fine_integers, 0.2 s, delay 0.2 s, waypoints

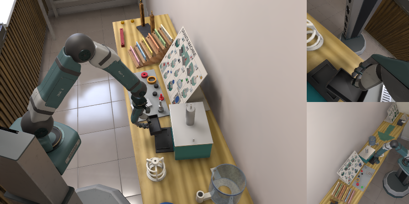R 372 -311 885, 23 -51 -83, -38 74 -56, 5, tips 15 35 124, 24 55 126, 6 55 125. Base. Camera -386 -654 1954, 63 25 -74, 31 -95 -6
37166,-31054,88470,-6641,28291,-8672,491,1515,3510,12424,2400,5460,12575,618,5543,12489,0,0,0

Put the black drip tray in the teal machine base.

34693,-36075,85574,-5169,28952,-8725,274,1490,3646,12340,2375,5346,12497,615,5476,12465,-1,0,-2
